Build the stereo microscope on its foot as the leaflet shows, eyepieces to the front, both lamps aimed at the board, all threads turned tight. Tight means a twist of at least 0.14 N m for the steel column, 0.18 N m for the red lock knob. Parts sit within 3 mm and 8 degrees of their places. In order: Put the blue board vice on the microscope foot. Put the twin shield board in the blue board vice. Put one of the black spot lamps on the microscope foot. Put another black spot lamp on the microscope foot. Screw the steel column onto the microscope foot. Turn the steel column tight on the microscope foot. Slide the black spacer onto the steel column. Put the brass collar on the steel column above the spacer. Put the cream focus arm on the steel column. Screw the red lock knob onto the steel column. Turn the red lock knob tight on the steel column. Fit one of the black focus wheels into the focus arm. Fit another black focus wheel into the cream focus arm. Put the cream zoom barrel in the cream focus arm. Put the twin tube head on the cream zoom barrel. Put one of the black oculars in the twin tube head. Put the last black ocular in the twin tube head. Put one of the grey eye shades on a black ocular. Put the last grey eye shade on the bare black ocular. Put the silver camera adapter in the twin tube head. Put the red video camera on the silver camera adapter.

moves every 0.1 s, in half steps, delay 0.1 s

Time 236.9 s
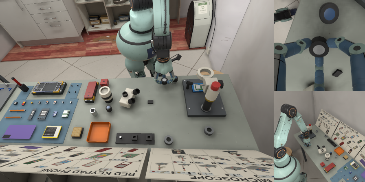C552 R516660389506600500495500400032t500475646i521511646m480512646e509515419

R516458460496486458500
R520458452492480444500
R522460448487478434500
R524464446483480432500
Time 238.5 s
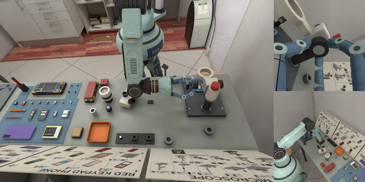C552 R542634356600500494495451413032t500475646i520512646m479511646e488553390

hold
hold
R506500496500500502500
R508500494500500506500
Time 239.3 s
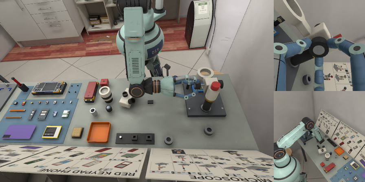C552 R545635355600502494496451413032t500475646i520512646m479511646e489552390

R508500500
R508500500
hold
hold
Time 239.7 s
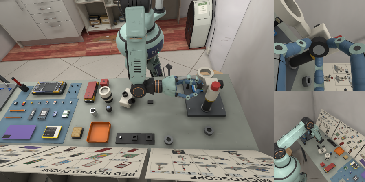C552 R546635354600502494496451413032t500475646i521512646m479511646e491552390

hold
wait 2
R504500500
R508500500
R512500500
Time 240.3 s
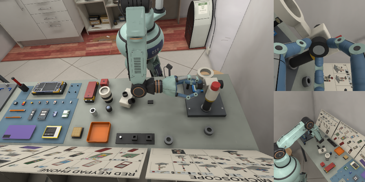C552 R547635354600502494496451413032t500475646i521512646m479511646e491552390

R512500500
R510500500
R506500500
hold
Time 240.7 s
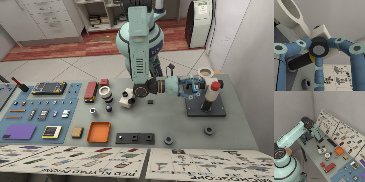C552 R549635354600503494496451413032t500475646i521512646m479511646e493552390

hold
Rt500505498i494497498m506496498
Rt500499500i499500500m501500500
Rt500498500i502501500m498501500
Rt500496500i503502500m497502500
Rt500496500i504502500m496502500
hold
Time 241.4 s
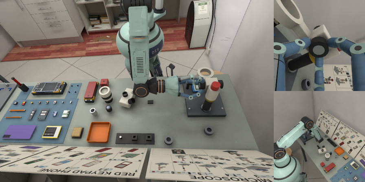C552 R549635354600502494496451413037t500472646i523513646m477513646e493552390

Ri503502500m497502500
Rt500499500m498502500
Ri502501500
Rm499501500
hold
Ri501501500
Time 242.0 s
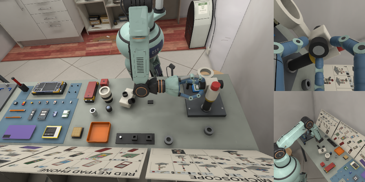C552 R549635354600503494496451413047t500469646i527515646m473516646e493552390

hold
R484500500t500487500i511507500m489506500
R454500502t500485500i512507500m488507500
R424500505498502504500
R402500509496500512500i505503500m495503500
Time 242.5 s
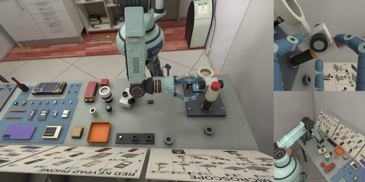C552 R543635355600503494496451413069t500456646i537521646m463521647e490552390

R394500511490498522500
R392500513486498532500
R392500515484496540500
R392500515480492548500
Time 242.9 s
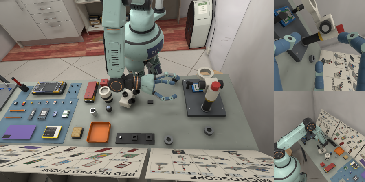C552 R520635358598521493506444417076t500454646i540523646m460523647e476545395

R392498515478490554500
R392498515478488556500
R394500515480484558500
R394500515480480562500
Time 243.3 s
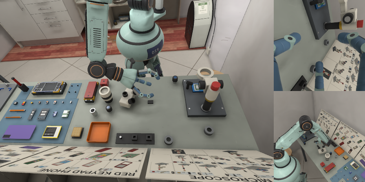C552 R495636361583555494535440428076t500454646i540523646m460523647e469531406

R394500515482478564500
R394500515484476564500
R396500515488476560500
R396500515492474558500
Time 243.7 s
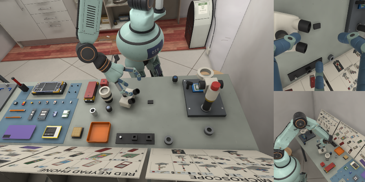C552 R471637365551586497570456444076t500454646i540523646m460523647e470520416

R394502515494474556500
R396500515496476552500
R400500515498480546500
R408504513500484536500
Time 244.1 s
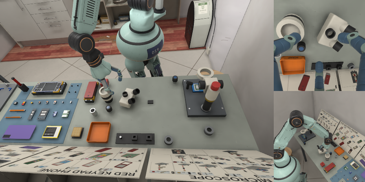C552 R448638369516599499590485460076t500454646i540523646m460523647e471515422

R430514509500488526500
R464524504500494514500
R488524502
R498512500
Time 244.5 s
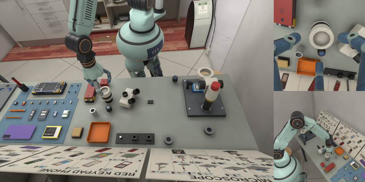C552 R435641371501600500594499467076t500454646i540523646m460523647e469516421

R500502500500500502500
R502500500
hold
R504508500
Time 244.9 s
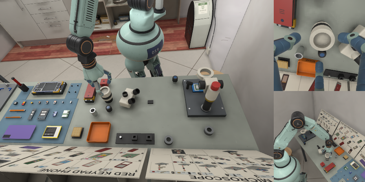C552 R435642371500600500594500467076t500454646i540523646m460523647e469516421

R508520504
R508530504
R504534502
R502532502
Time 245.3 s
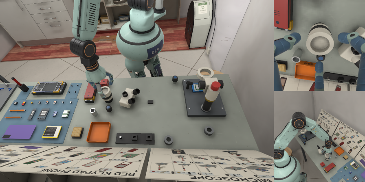C552 R436647372500600500594500467076t500454646i540523646m460523647e468518419

R500524500
R500512500
hold
hold
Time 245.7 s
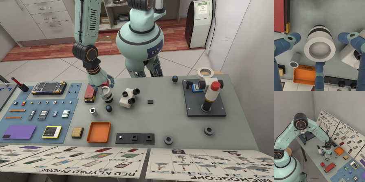C552 R436651372500600500594500467076t500454646i540523646m460523647e467520417

hold
Rt500505500i496497500m504498500
hold
Rt500505500i496498500m504498500
Rt500504500i496498500m504497500
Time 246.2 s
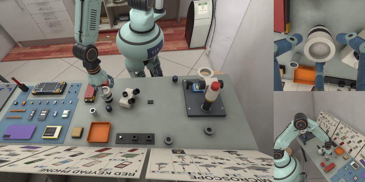C552 R436651372500600500594500467068t500458646i537521646m463521647e467520417

Rt500504500i496498500m504497500
Rt500504500i496498500m504497500
Rt500504500i496498500m505498500
Rt500504500i496498500m505498500
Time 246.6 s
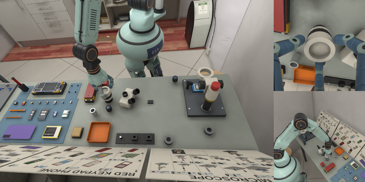C552 R436651372500600500594500467059t500463646i533519646m468518647e467520417

Rt500504500i496498500m501500500
Rt500504500i499500500
Rt500506499i492495498m510495497
Rt500519493i475485489m527484488
Rt500531485i461477476m540477475
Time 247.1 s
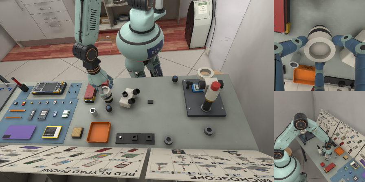C552 R436651372500600500594500467052t500467646i530517646m470517647e467520417

Rt500534482i458476471m543475470
R500500500m542476471
Rt500533483
hold
Rt500532484
hold
R502486500
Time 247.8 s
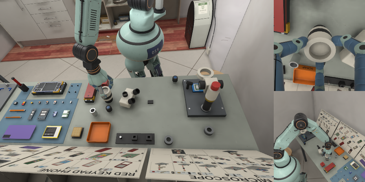C552 R436652372500600500594500467049t500469645i529517646m472517646e467520416

R502464500
R518440504500496500500
R542420510500490500500
R566420513500486500500
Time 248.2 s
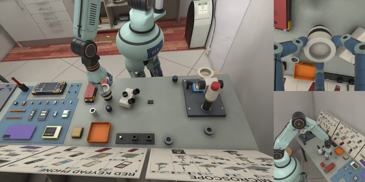C552 R438645372500600500595500468049t500469645i529517646m472517646e470516420

R586430515500482500500
R596446511502478500500i458478472
R602456507502476500500
R606466503500474498500
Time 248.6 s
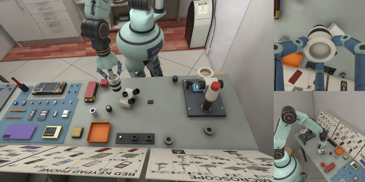C552 R455630375499600500598501481049t500469645i529517646m472517646e483506431

R610472501500470498500
R610476499502468498500
R612478499502468498500
R612478501500468498500
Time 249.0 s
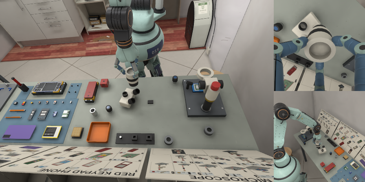C552 R479624375499600500600501502049t500469645i529517646m472517646e493502437

R610478503500468498500
R610478501500468498500
R610478501500468498500
R612478501500468498500
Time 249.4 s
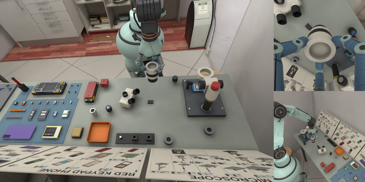C552 R503619375499600500597501526049t500469645i529517646m472517646e501501442

R612476501500468498500
R610478501502470498500
R610480501502474498500
R612482501500476498500
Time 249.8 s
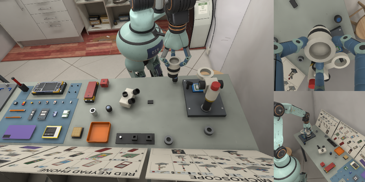C552 R527615375499600501588501548049t500469645i529517646m472517646e508501443

R612484503500478498500
R608486501500482496500
R600490501500486498500
R572502501500490498500
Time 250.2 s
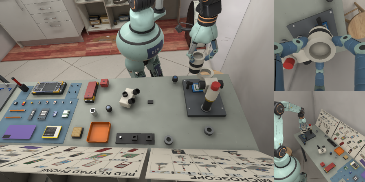C552 R551612375499600501579500562049t500469645i529517646m471517646e516504441

R538518502
R512520500
hold
Ri458478471m541474471
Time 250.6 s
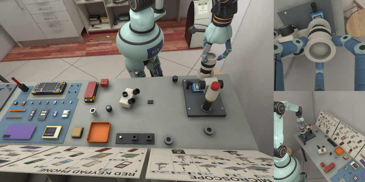C552 R561614375500600501576500565049t500469645i529517646m471517646e521507438

hold
hold
R500500498
R500502498502500498500
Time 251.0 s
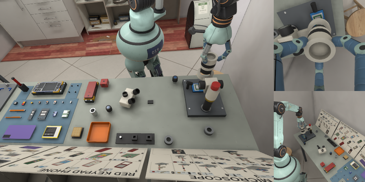C552 R561615375500600501576500565049t500469645i528517646m471516646e521507438

R500502498
R500502500
R500504500i459477472m542476471
R500506500
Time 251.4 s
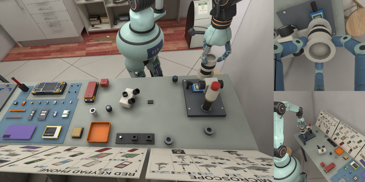C552 R561616375501600501576498565049t500469645i528517646m471516646e521507437

R500506500
R500504500
hold
hold
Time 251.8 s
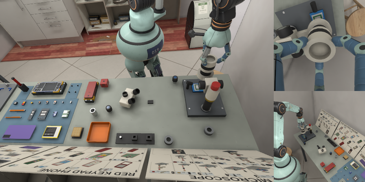C552 R561617375501600501576498565049t500469645i528517646m471517646e521508436

hold
hold
hold
R498498502
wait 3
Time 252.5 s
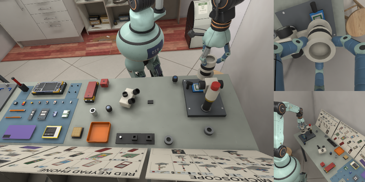C552 R561617375501600501576498565049t500469645i528517646m471517646e521507436

hold
hold
hold
R500502500
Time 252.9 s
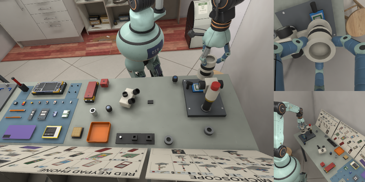C552 R561617375501600501576498565049t500469645i528517646m471517646e521507436

R500510502
R500516502
R500518500
R500518500
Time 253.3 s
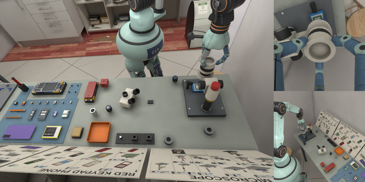C552 R561620375501600501576498565049t500469645i528517646m471517646e522508435

R500516500
R502510500m542477472
R502504502
R500500502
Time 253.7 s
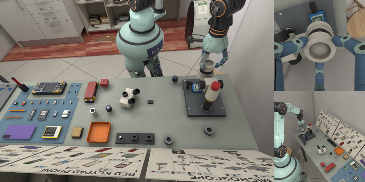C552 R561624375501600501576498565049t500469645i528517646m471517646e523509434

hold
R500500500500500500500
hold
R500502500t500525489i466482481m534481481
Rt500509497i487493496m513493496
Rt500499500i501500500m499500500
Rt500497500i502501500m498501500
Rt500496500i503502500m496502500
Rt500490500i508505500m492504500
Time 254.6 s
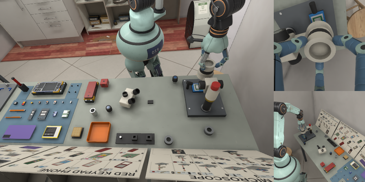C552 R561624375501600501576499565054t500466645i531518646m469518646e523509434

Rt500490501
Rt500494501i505502500
Rm498501500
hold
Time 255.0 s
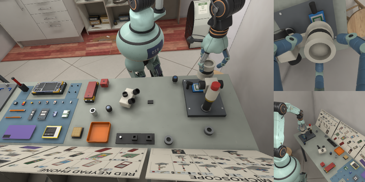C552 R561624375501600501576499565072t500456646i538522646m462522646e523510434

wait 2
R500474500t500512500i490494500m510494500
R494450500
R468452498t500507500i491495500m510494500
R438466494t500506498i491495498m509495498
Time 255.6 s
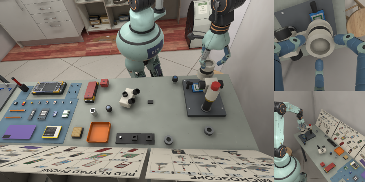C552 R561619375501600501576499565056t500465647i532518646m468518647e521508436

R412482491t500502500i498499500m502499500
R398498489500502502500t500508498i492496497m508495497
R394512487t500498501i501501501m499501501
R394524487t500498501
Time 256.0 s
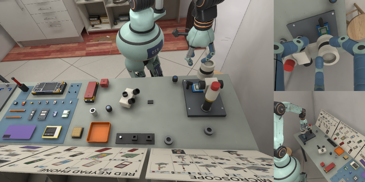C552 R543614373501600501576498565041t500471646i525514645m475514645e513503439

R396530489i504502502
R394532489498502502500m498501501
R396532489
R396532489500502502500
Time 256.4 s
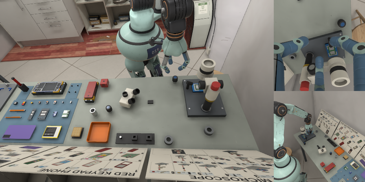C552 R519620371501600501577499564045t500469647i526515646m474515647e506503438

R396534489500502502500
R396536489
R396534491500502502500
R396536491
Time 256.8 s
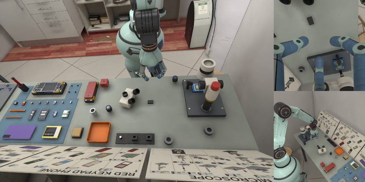C552 R496628369501600501578499563046t500469647i527515646m473515647e499505432

R396536489498502502500
R398538489
R406540491
R418542491
